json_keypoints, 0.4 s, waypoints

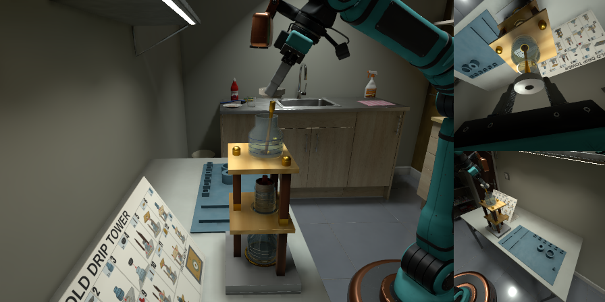R 618 275 487, 49 -2 -87, 5 100 0, 55. Camera 586 912 562, 20 -92 -33, -98 -21 -2
{"arm": {"points": [558.7, 277.8, 591.5, 616.0, 237.6, 487.0, 619.6, 312.7, 487.1]}}

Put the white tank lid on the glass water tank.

{"arm": {"points": [558.8, 277.9, 579.2, 616.6, 239.1, 475.1, 620.0, 311.0, 475.1]}}
